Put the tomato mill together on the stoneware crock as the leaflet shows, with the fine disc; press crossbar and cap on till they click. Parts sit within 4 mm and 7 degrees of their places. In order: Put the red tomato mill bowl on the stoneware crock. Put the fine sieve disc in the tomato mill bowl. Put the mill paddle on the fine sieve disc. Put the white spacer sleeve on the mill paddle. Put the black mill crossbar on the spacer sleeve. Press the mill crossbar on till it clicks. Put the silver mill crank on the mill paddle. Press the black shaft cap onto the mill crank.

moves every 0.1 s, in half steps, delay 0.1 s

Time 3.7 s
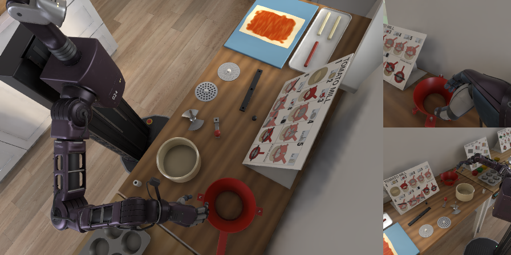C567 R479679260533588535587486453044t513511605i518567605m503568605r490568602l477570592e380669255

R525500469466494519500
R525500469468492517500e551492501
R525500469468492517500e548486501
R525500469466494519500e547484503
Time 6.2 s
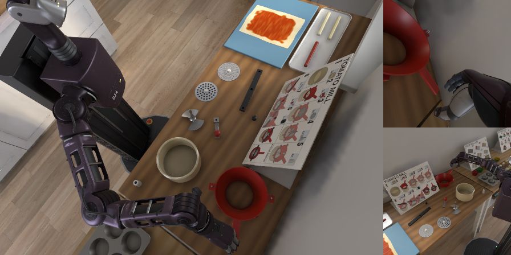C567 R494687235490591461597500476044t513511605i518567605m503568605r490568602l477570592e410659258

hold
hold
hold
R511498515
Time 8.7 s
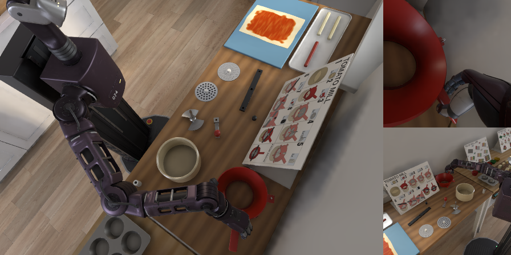C567 R507702244491591460598500478028t513519604i518559605m503560605r490560602l477563592e421664265

R499498502t500503500i500496500m500496500r500495500l500496500
Ri500495500m500496500r500494500l500496500
Rt500499500i500501500m500496500r500494500l500495500
Rt500504499i500498499m500499500r500497500l500494500
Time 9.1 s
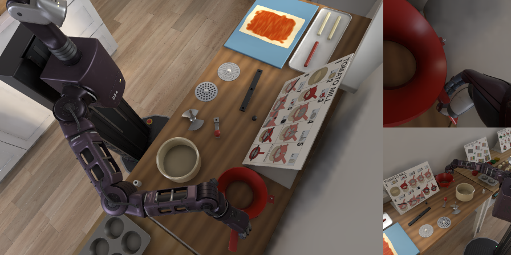C567 R507703244491591460598500478023t513520604i518556606m503556605r490553602l477558592e421665265

Rt501515497i500493498m500498499
Rt502524493i499488497m500496498
Rt502525491i499487496m500494497r500497499
Rt502525491i499485495m500492497r500494498l500498500
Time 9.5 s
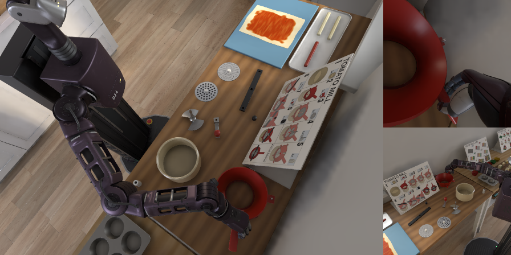C567 R507703244491591460598500478021t513522604i517556605m503556605r489552603l477553592e421665265

R499488502
R497472503r501494498
R497444503
R500416503
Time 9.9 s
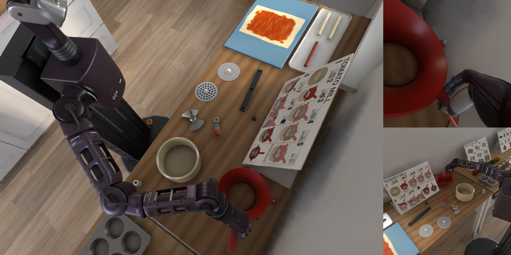C567 R507699244491591460598500478020t514522604i517556605m503555605r489551602l477551592e421664265

R501398506503494500500
R502390510504486501500e504440493
R501392511504476501500t498524491m501494498r500497499e500432490
R500398513506468499500e498432490
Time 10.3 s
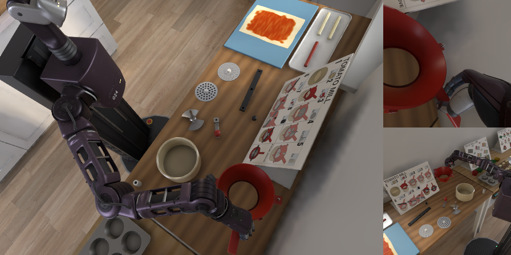C567 R508679244493592461599501485020t516522604i517556605m503555605r489550602l477551592e422655263

R491416521507464501500e485442487
R476434532507464501500
R453456547507464501500
R435474560509464502500t497524491r501498499
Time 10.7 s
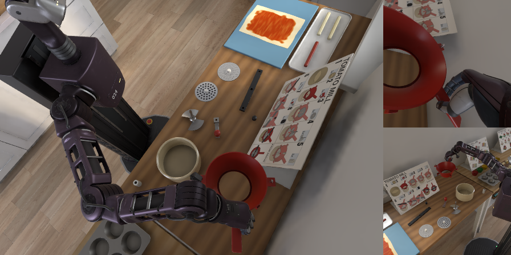C567 R505663249503593464599501510020t515522604i517556605m504555605r489550602l477551592e420643261

R418490568509468502500
R412504570507472501500
R410510571507474501500
R410516571506476502500
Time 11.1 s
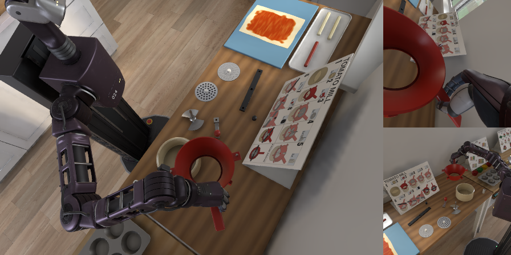C567 R489662263510595469595501533020t514522604i517556605m504555605r489551602l477551592e406644255

R414524569506478502500
R417536566507480504500
R434550552506484502500
R462562531503490503500
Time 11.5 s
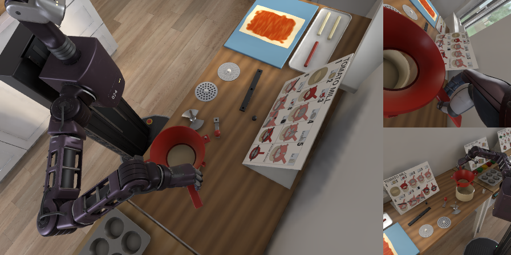C567 R472668276514596474588500547020t514522604i517556605m504555605r489551602l477551592e390645252

R486560514
R496548505
R499528502t497524491m500493497r501498500
hold
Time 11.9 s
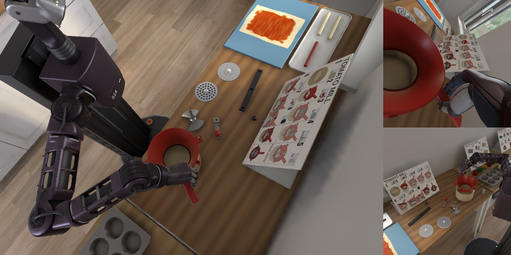C567 R469679278514596475587500549020t513522604i517556605m504555605r489552602l477551592e383646252

R499502504
R499498504502500501500
R500498503m500492497r500495499
hold
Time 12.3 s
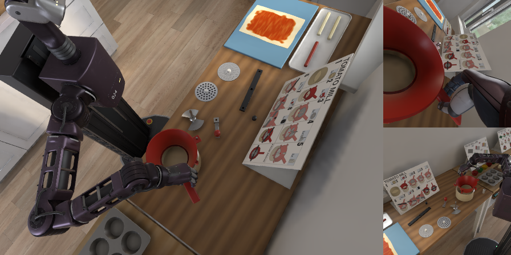C567 R469680278513596475587500549020t512523604i517556605m503556605r489553602l477551592e383646252

hold
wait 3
R500500503
hold
hold
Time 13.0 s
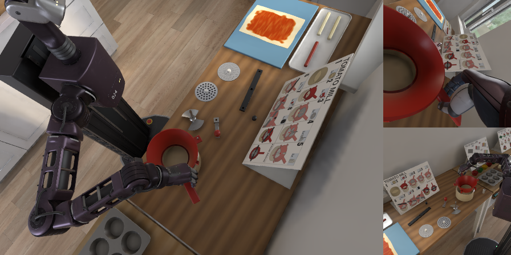C567 R469680278513596476587500549020t512523604i517556605m503556605r489552602l477551592e383646252

R500498503
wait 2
R502508504504500495500t500523492
R501518506505500491500
R499524504505500491500
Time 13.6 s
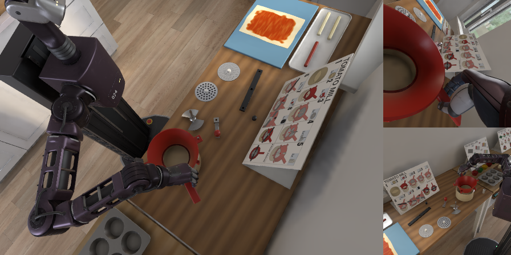C567 R469681279516596477587498549020t512523604i517556605m503556605r489552602l477551592e383646252

R499524504504500493500
R500524503
R499520504
R497512503
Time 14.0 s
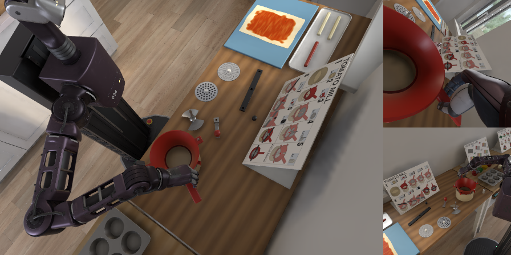C567 R469686279520596478587493549020t512522604i517555605m503556605r489552602l477551592e380647252

hold
R500498503
hold
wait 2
R500502503502500501500
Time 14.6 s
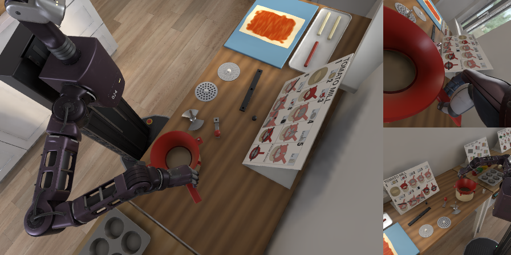C567 R469687279520596478587493549020t512522604i517555605m503556605r489552602l477551592e380647252

R500506503t500519494i500489497m500494498r501497499
R500506503t500506498i500496499m500498499r500499500
R500502503499500502500t500499500i500501500m500501500r500501500l500501500
Rt500497500i500503500m500503500r500503500l500504500
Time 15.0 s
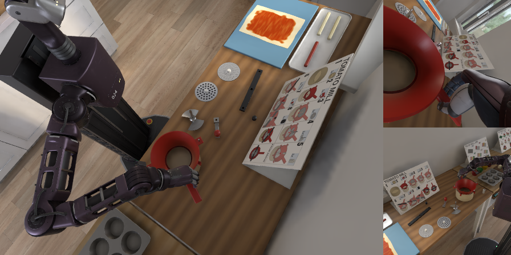C567 R469688279519596479587494549022t512521604i517556606m503556605r489552602l477551592e380647252

Rt500495500i500505500m500505500r500506500l500506500
Rt500494500i500507500m500506500r500511500l500512500
Rt500496500i500504500r500508500
Rt500499500i501501500m501502500
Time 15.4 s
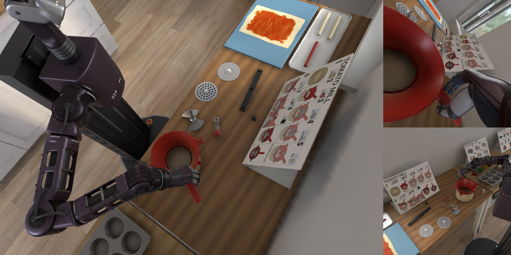C567 R469688279519596478587494549034t512516604i517562606m503562605r489561602l477561592e380647252

hold
hold
R499488504t501493500i500508500m500508500r500508500l501506500
R496474507
R494460508t500494500l500505500
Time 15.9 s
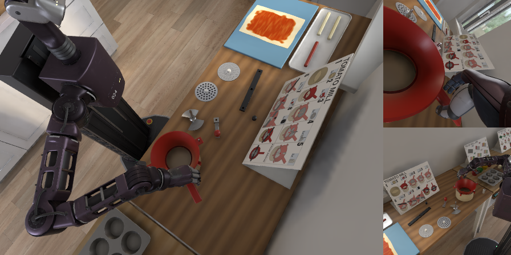C567 R469687279519596478587494549042t513512604i518567606m504567606r489567603l477568592e380647252

R495456506l500504500
R499462504t500499500
R500474503
R500488503
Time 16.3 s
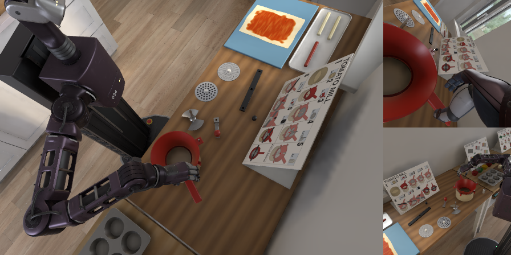C567 R468679280519596478587494549050t513508604i518570606m504571605r489571602l477573592e380646252

hold
hold
Rl499501499
Rt500498500i500503500m500496499r501499500
Rt500492501i498509501m500484491r501487496l500497500
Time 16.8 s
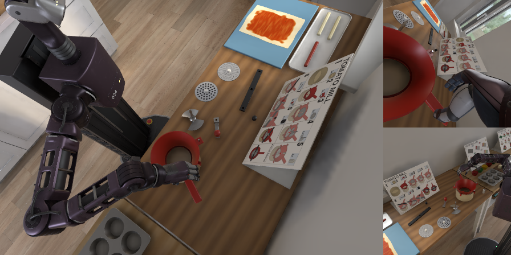C567 R468678280519596478587494549050t513508604i518571606m504571605r489571602l477573592e380646252

Rt500486500i496515499m501469473r501470482l503475496
Rt500485499i496514498m501472466r502466462l506459478
Rt500489498m502485469r502479460l505467462
Rr501493477l502486466
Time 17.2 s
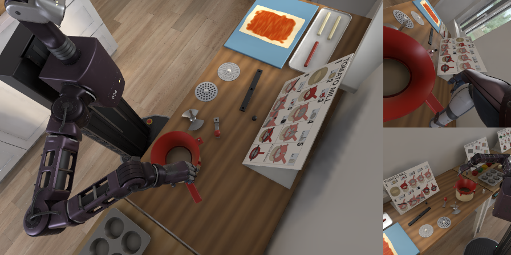C567 R468678280519596478587494549057t513493604i514587605m505538574r491535573l481538578e380646252

Rl500500481
Rm500500498r500500498l500502495
Rr500500498l500501498
Rr500501497 B499505497
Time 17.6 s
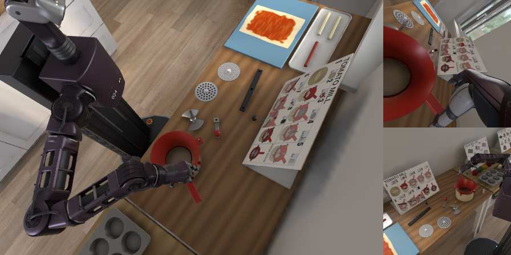C567 R468678280519596478587494549061t512489603i513589604m505537563r492533558l482533551e380646252

Rr500500498 B498514493
B497524487
Rr500500499 B496534481
B495542476
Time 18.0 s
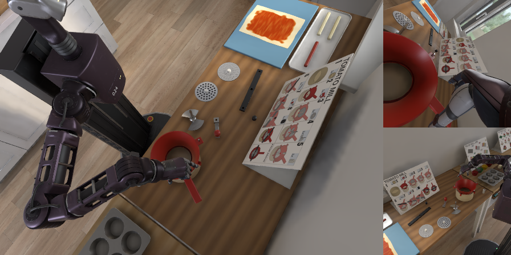C567 R466678285518596478588494547061t512489603i513589604m505537563r492533556l482533551e379646257

B495550473
B494556469
B493562466
B493565464
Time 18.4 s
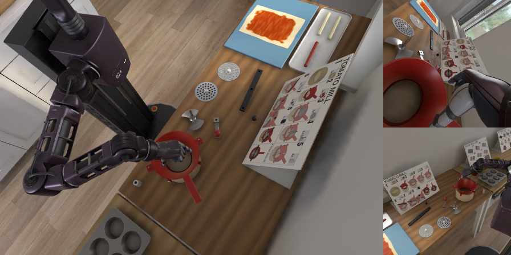C567 R460678302516596476592494538061t512489603i513589604m505537563r492534555l482533551e370646285

B493568463
B493569462
B494568463
B494566464
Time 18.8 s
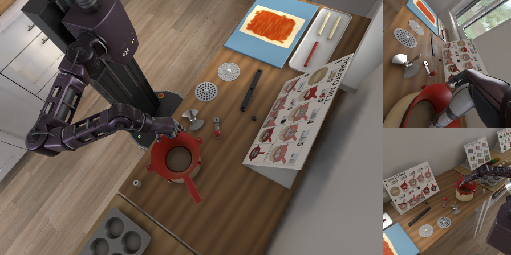C567 R456678320513596475596494529061t512489603i513589604m505537563r492534555l482533551e365646307

B494561466
B494556468
B494550472
B495542477
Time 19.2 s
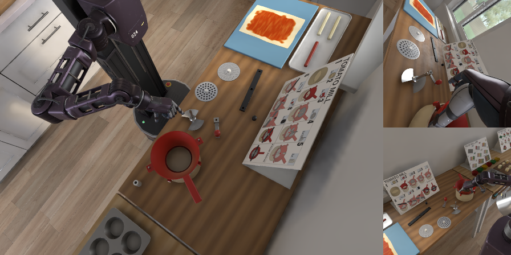C567 R454678337511596473598494519061t512489603i513589604m505537563r492534555l482533551e361646336

B496533482
B497524487
B498515492
hold
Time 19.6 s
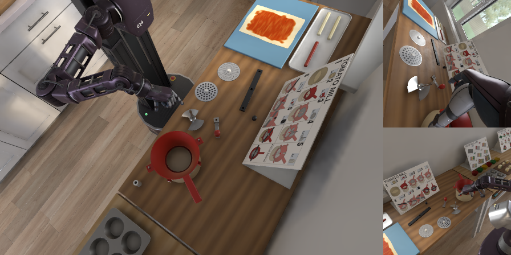C567 R453678347509596473599494514061t512489603i513589604m505537563r492534555l482533551e361646353

hold
hold
hold
hold
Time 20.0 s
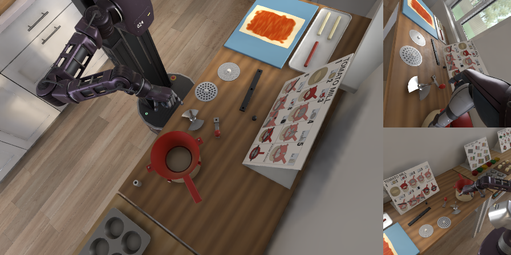C567 R453678347509596473599494514061t512489603i513589604m505537563r492534555l482533551e361646353

hold
hold
hold
R513504513503504500500t500508501i499493501
